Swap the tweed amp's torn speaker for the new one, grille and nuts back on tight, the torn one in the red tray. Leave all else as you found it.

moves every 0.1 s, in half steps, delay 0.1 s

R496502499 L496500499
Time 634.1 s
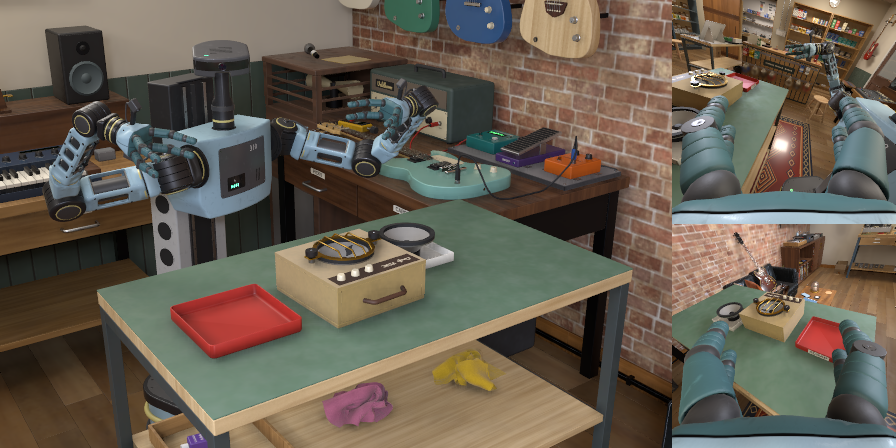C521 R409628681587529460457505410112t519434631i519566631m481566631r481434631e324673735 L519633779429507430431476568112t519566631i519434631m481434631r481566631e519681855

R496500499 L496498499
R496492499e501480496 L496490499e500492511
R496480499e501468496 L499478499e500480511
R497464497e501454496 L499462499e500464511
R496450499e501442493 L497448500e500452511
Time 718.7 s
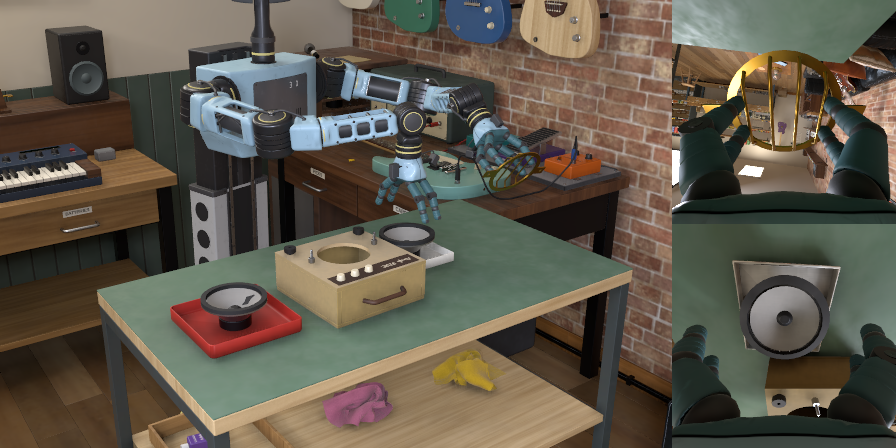C521 R539669702500600499560500420112t519417621i519582621m481582621r481418621e460620696 L600644710539556427584512554079t519548631i519453631m481453631r481548631e556627822

hold
R493500502
hold
hold
hold
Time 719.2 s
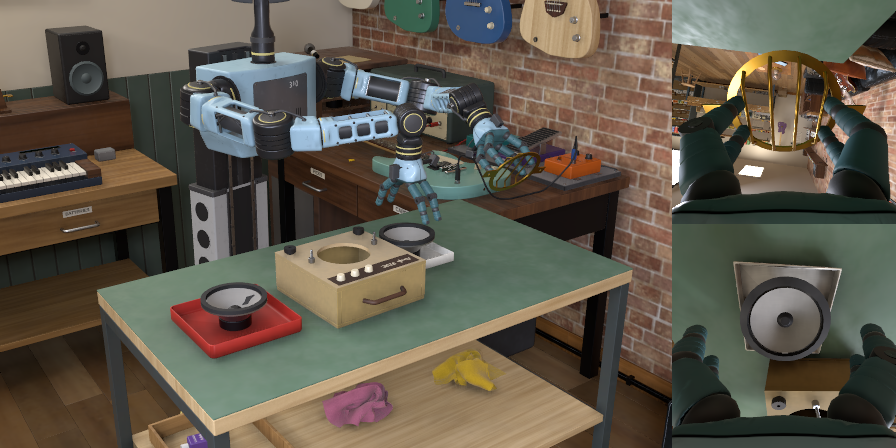C521 R539669703500600500560500420112t519417621i519582621m481582621r481418621e460621696 L600644710539556427584512554079t519548631i519453631m481453631r481548631e556627822

hold
R493524499
R493548496
R493564496
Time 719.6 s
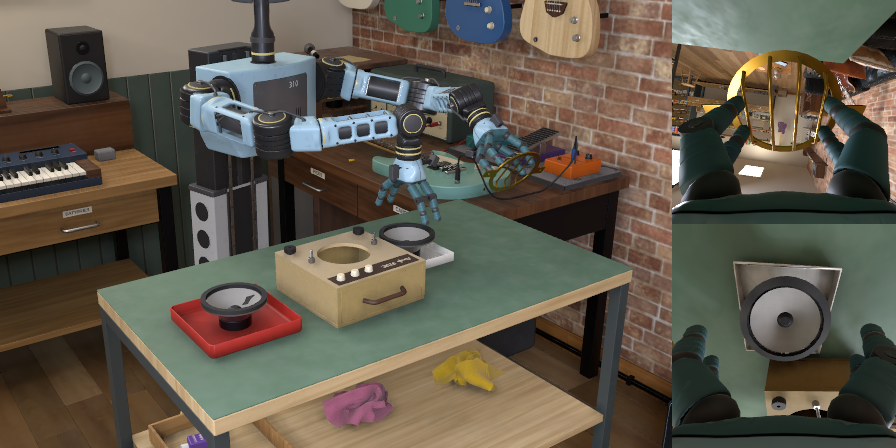C521 R539670702500600500560500420112t519417621i519582621m481582621r481418621e460621696 L600644710539556427584512553079t519548631i519453631m481453631r481548631e556627822

R491564497
R493556499
R493548502
R493532502
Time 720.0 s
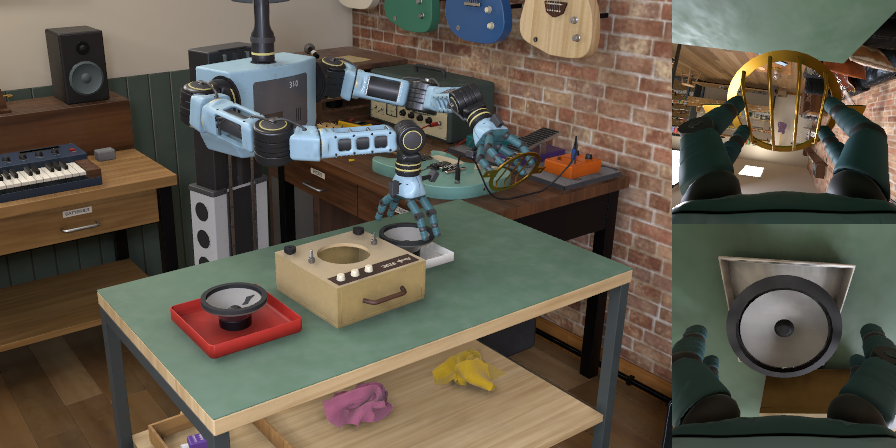C521 R539681702500600500560500420112t519417621i519582621m481582621r481418621e459625697 L600644710539556427584512553079t519548631i519453631m481453631r481548631e556627822

hold
hold
hold
hold
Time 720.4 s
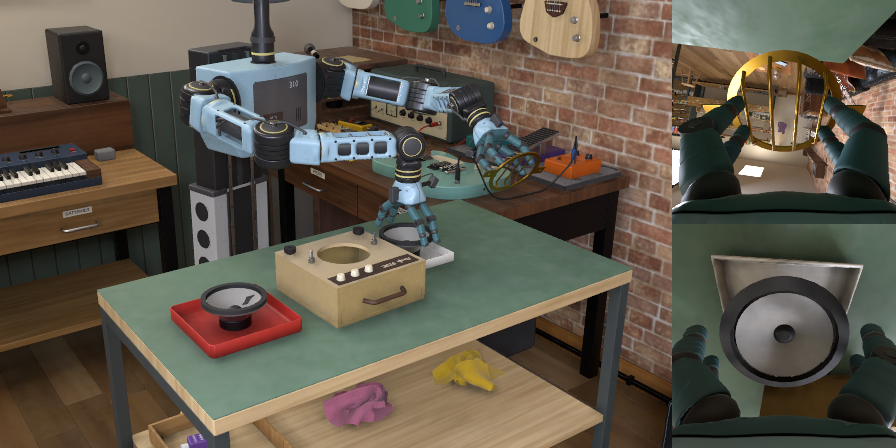C521 R539683702500600500560500420112t519417621i519582621m481582621r481418621e459626697 L600644710539556427584512553079t519548631i519453631m481453631r481548631e556627822

hold
hold
R493500499
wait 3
Rt500506504i500493505m500493505r500507505
Rt500512508i500487509m500487509r500513509
Ri500488508m500488508r500512508
Rt500513507i500487507m500487507r500513507
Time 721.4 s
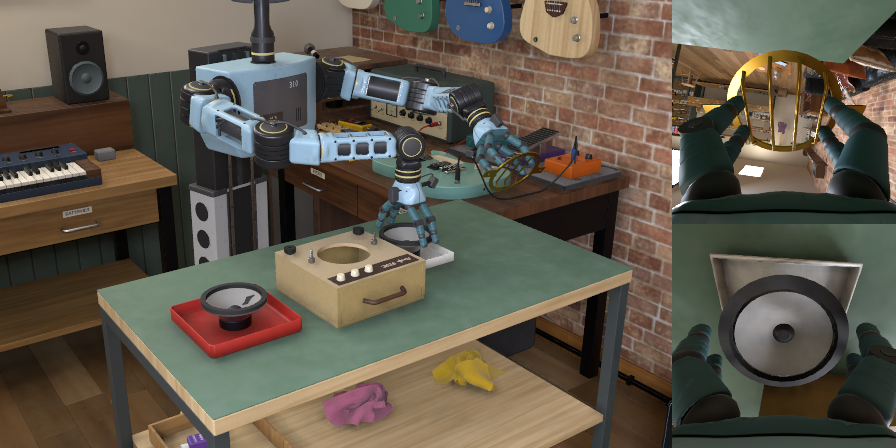C521 R539683702500600500560500420112t519423625i519577625m481577625r481423625e459626697 L600644710539556427584512553079t519548631i519453631m481453631r481548631e556627822

Rt500513504i500487504m500487504r500509503
Rt500502501i500495502m500496502r500505502
Rt500507503i500486505m500487505r500513505
Rt500513505i500476507m500478507r500523507
R493500502t500516505i500474507m500475507r500526507
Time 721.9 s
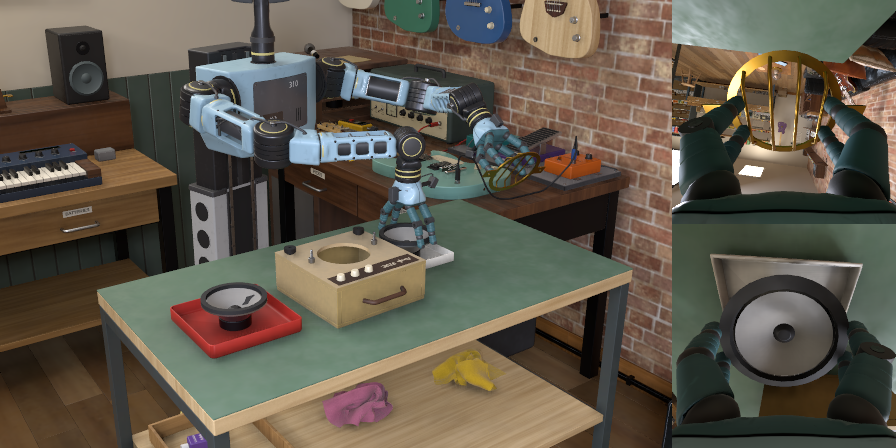C521 R539683702500600500560500420112t519430629i519571628m481570629r481429628e459626697 L600644710539556427584512553079t519548631i519453631m481453631r481548631e556627822

R493498502
R493494502
R494484500
R494470500
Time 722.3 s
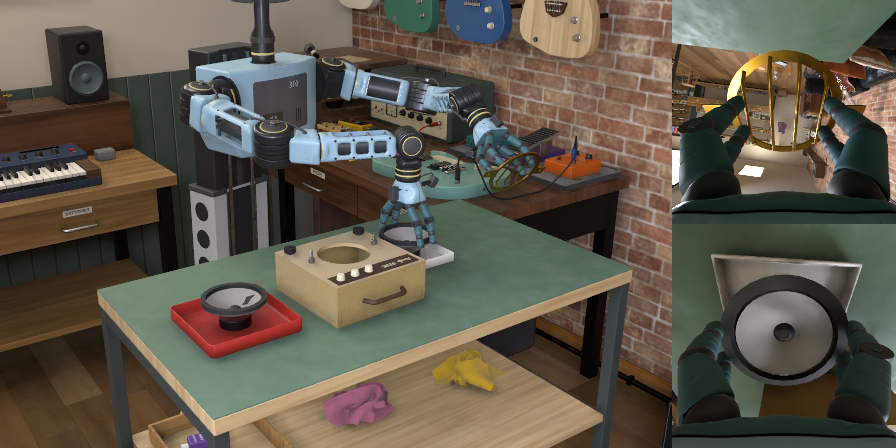C521 R539682702500600500560500420112t519431629i519570629m481569629r481431629e459626697 L600644710539556427584512554079t519548631i519453631m481453631r481548631e556627822

R493454502
R493440502
R493416502
R493396502
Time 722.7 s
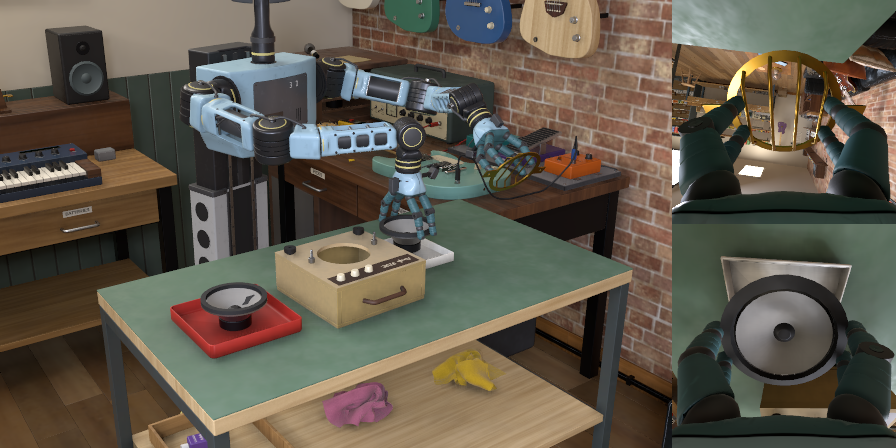C521 R539676702500600500560500420112t519431629i519570629m481569629r481431629e459624696 L600644710539556427584512554079t519548631i519453631m481453631r481548631e556627822

R490378499
R483372492500502500500
R465382467500510500500
R442402439500516500500
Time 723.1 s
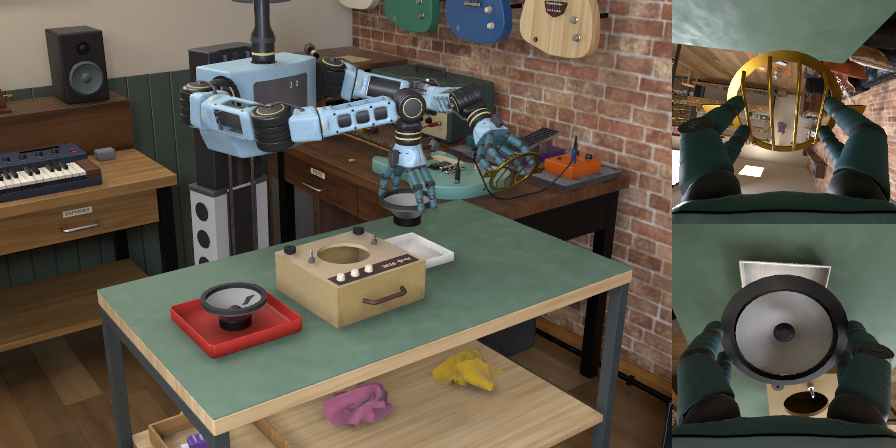C521 R539658701500600500560500420112t519431629i519570629m481569629r481431629e459616695 L600644710539556427584512553079t519548631i519453631m481453631r481548631e556627822

R420436410500524500500
R404464389500528500500t499514504i500474507
R395486378500532500500
R392494376500532500500
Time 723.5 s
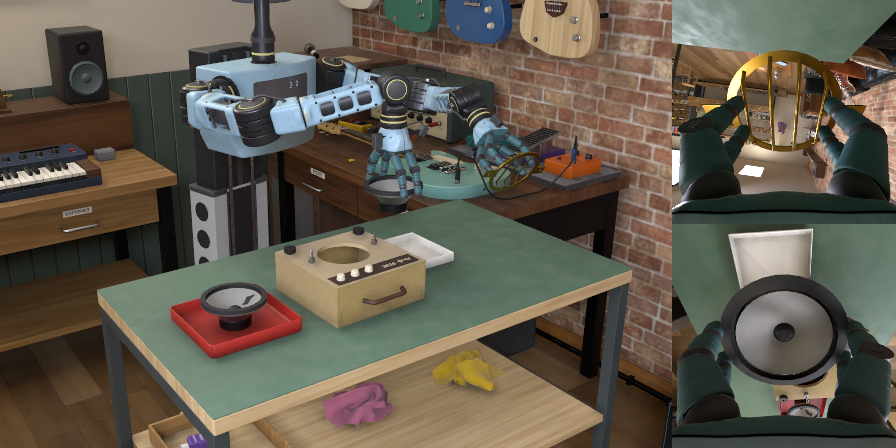C521 R528648688500600500550500413112t519431629i519570629m481569629r481431629e451611689 L600644709539556427584512553079t519548631i519453631m481453631r481548631e556627822

R391500377501532501500
R392500378501532501500
R398508387500532500500
R410514401500530500500
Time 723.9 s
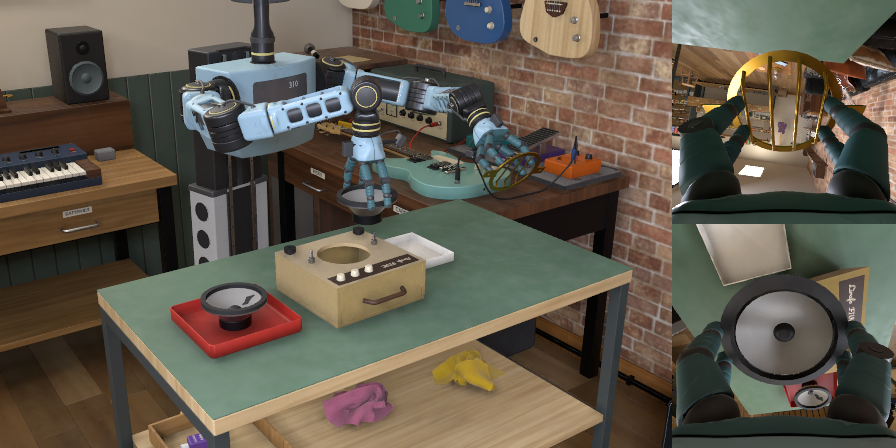C521 R513648669500600500535500406112t519431629i519570629m481569629r481431629e437612680 L600644710539556427584512553079t519548631i519453631m481453631r481548631e556627823

R430526425499526501500
R452534449499520501500
R471530472499514501500
hold
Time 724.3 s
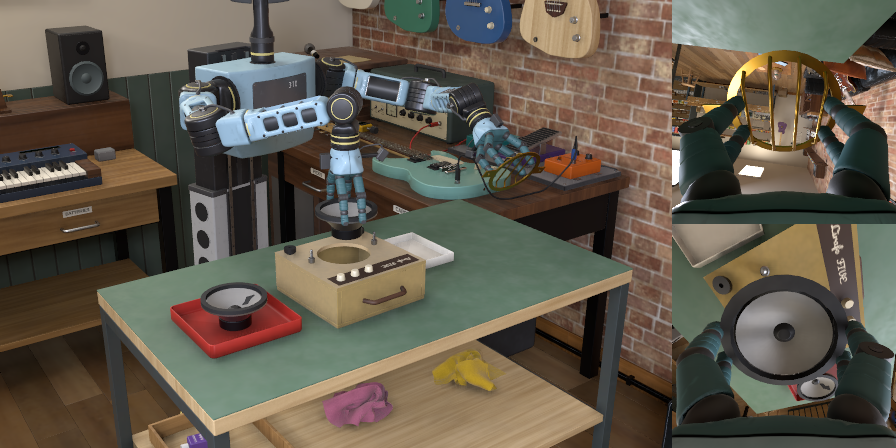C521 R503651657500600500522500402112t519431629i519570629m481569629r481431629e428614677 L600644709539556427584512553079t519548631i519453631m481453631r481548631e556627823

hold
hold
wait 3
R494500503
hold
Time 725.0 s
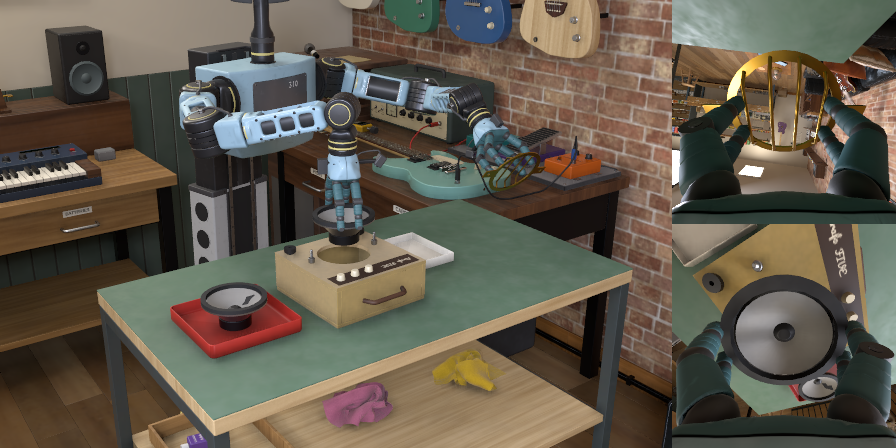C521 R502653656500600500519500402112t519431629i519570629m481569629r481431629e426615677 L600644710539556427584512553079t519548631i519453631m481453631r481548631e556627823

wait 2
R496520504
R496542504
R496568504
R494582503
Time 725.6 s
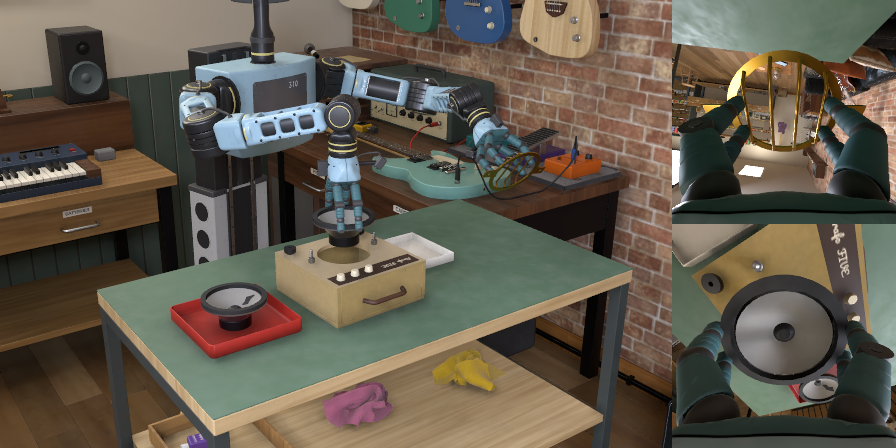C521 R502656656500600500519500402112t519431629i519570629m481569629r481431629e426617677 L600644710539556427584512553079t519548631i519453631m481453631r481548631e556627823

R494580503
R494570503
R496556502
R494544500
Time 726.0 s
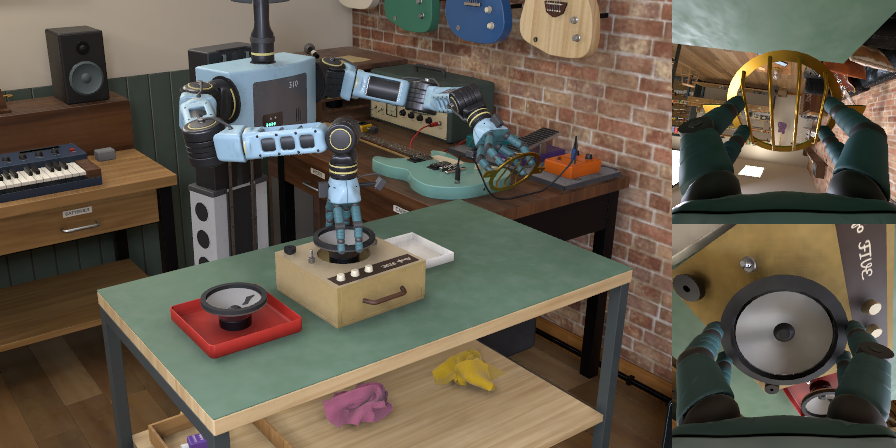C521 R502668657499600500519500402112t519431629i519570629m481569629r481431629e425621677 L600644709539556427584512553079t519548631i519453631m481453631r481548631e556627823

R494530500
hold
hold
hold
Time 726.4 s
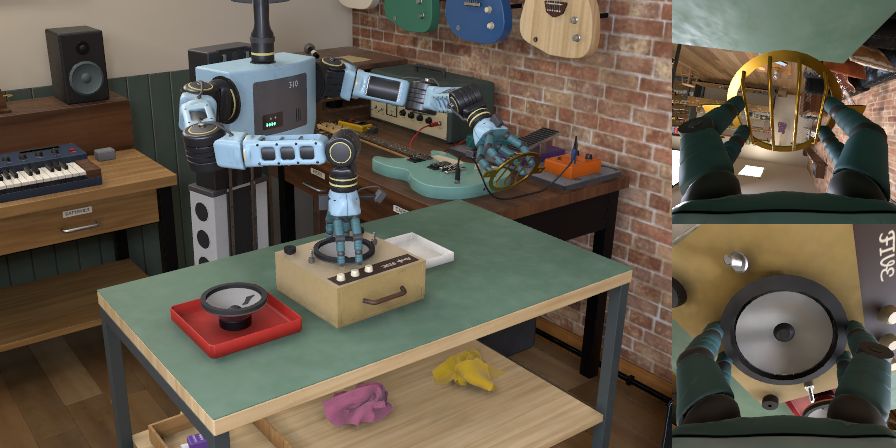C521 R502673657500600500519500402112t519431629i519570629m481569629r481431629e425623677 L600644710539556427584512554079t519548631i519453631m481453631r481548631e556627823

R496502502t500510503i500480506m500483505r500517505
Rt500503501i500493502m500494502r500506502
Rt500499499i500501499m500501499r500499499
Rt500497498i500503498m500503498r500497498
Rt500495497i500505497m500505497r500495497
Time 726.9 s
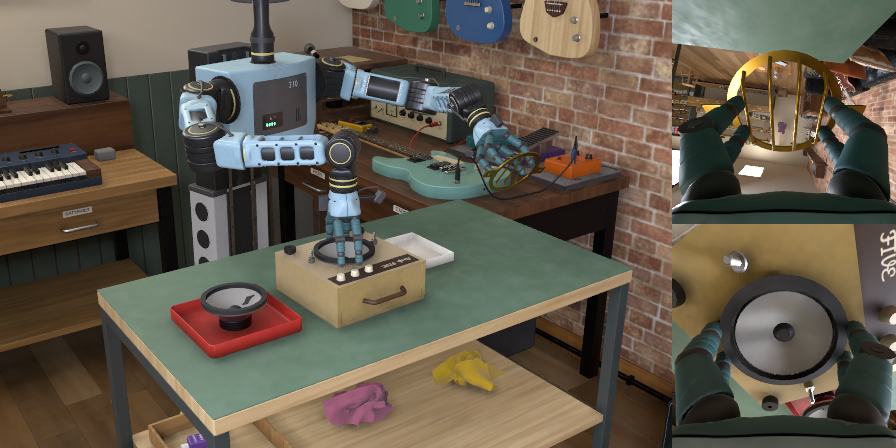C521 R502673657500600500519500402112t519430628i519571628m481570629r481430628e425623677 L600644710539556427584512553079t519548631i519453631m481453631r481548631e556627823

Rt500492495i500508495m500510494r500492495
Rt500494497i500506496m500507495
hold
R496500502m500501499
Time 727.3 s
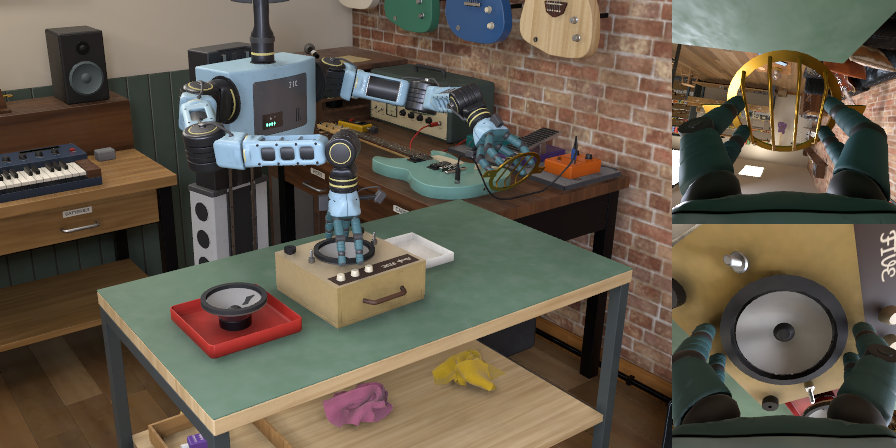C521 R502673657500600500519500402112t519422623i519578623m481578623r481422624e425623677 L600644710539556427584512553079t519548631i519453631m481453631r481548631e556627822

R496490502
R496476502 L490500502501500501500
R496450502 L472504504513500507500
R500428500498500496500 L448508506526500513500
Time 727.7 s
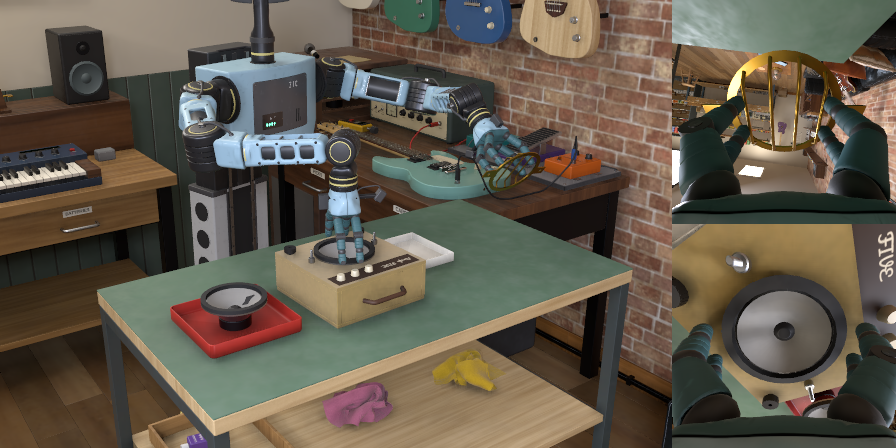C521 R502672657500600500519500402112t519422623i519579623m481579623r481421623e425622677 L600644710539556427584512554079t519548631i519453631m481453631r481548631e556627822

R525418496492496479500 L417514506544500523500
R556420493485490461500 L391518510559500531500
R587436489477484443500 L376520509569500535500
R607454486470482433500 L366522511575502538500t500490501i500514500m500514500
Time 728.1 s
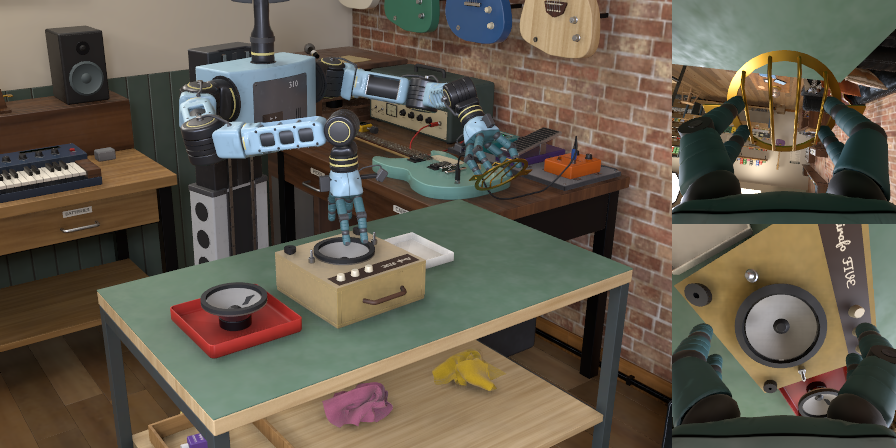C521 R505661656507600497521495402112t519422623i519579623m481579623r481421623e424618677 L591646711533571438582511556079t519548631i519453631m481453631r481548631e555623818

R617466484465480426500 L363524511576502539500
R621474485463480423500 L363524511577500540500
R623476487458480422500 L366530502570490539500
R620478487457482423500 L371534494562480537500
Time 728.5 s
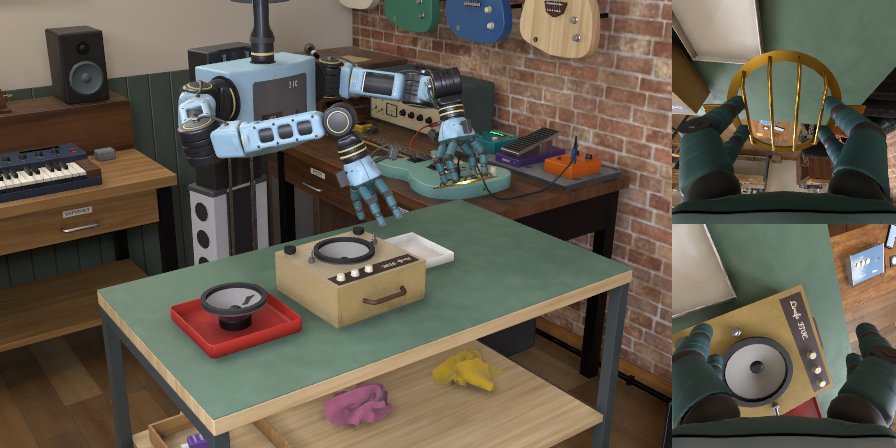C521 R523654653541590484524472407112t519422623i519579623m481579623r481421623e423620676 L571651713516594469581505558079t519547632i519453631m481453631r481548631e551617803

R606482487463486432500 L390540479545464529500
R586486491469488443500 L414540471529456519500
R556490496479492461500 L446530476514464508500
L470518488506478503500
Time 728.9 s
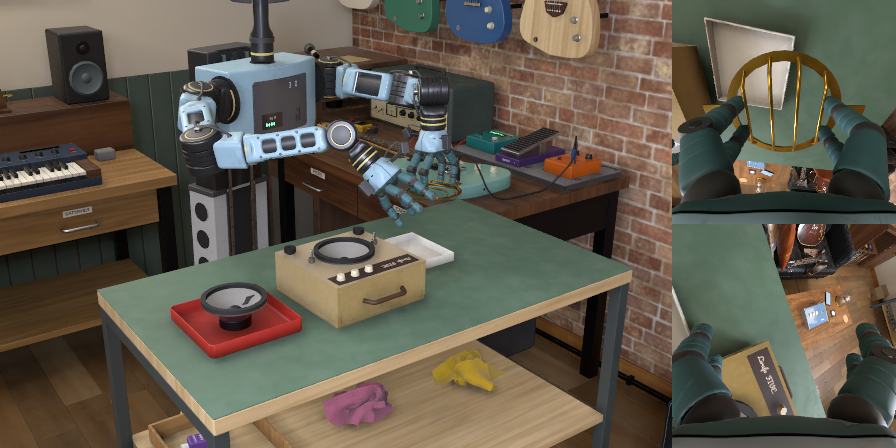C521 R541650651571565473517447417112t519422624i519579623m481579623r481421623e424625677 L554656711502600497571501570079t519547632i519453631m481453631r481548631e540615787

hold
hold
hold
L494500500
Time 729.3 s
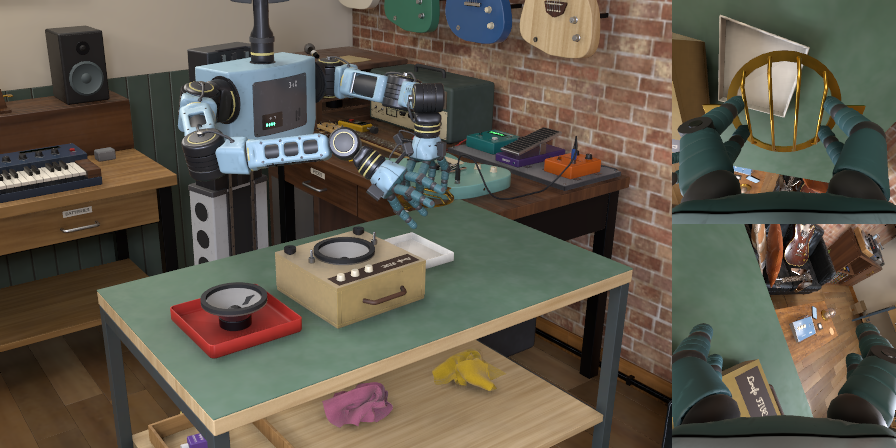C521 R546649650577556471513441420112t519422624i519579623m481579623r481421623e424627678 L551658709500600500564500577079t519547632i519453631m481453631r481548631e537616784

hold
hold
R496502502 B500499499
B501492492
